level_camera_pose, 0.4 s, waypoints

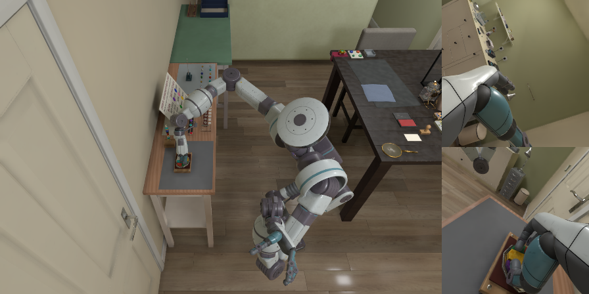R -228 1397 1102, 0 100 -3, 4 -3 -100, 10, tips 24 36 133, 27 77 135, 9 56 79. L 165 1015 343, -59 -17 -79, -78 -11 61, 119, tips 21 13 152, 30 -130 154, 6 -130 154. Base. Camera 1434, 0 76 65, 100 1 0
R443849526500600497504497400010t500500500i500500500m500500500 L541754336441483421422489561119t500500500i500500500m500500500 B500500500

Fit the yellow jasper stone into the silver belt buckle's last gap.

R443849526500600497503497400011t500499500i500501500
